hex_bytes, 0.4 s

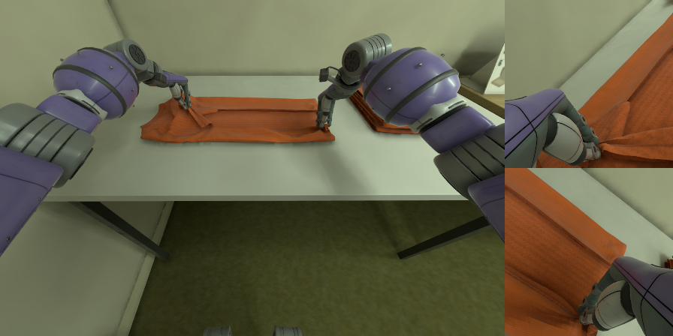R 231 326 484, 0 98 -21, 0 21 98, 0, tips 15 43 124, 22 50 126, 7 52 126, -13 47 121. L -242 310 581, 5 99 12, -37 13 -92, 0, tips 16 -38 126, 21 -52 126, 6 -51 125, -13 -47 122. Base. Head 0 49. Camera 1164, 0 75 66, 100 0 0

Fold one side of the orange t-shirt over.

8008257F8800800800FFF8008008008008008008008008008008008007E47DE8048357EB801FFF800800800800800800800800800800800800800800800800800
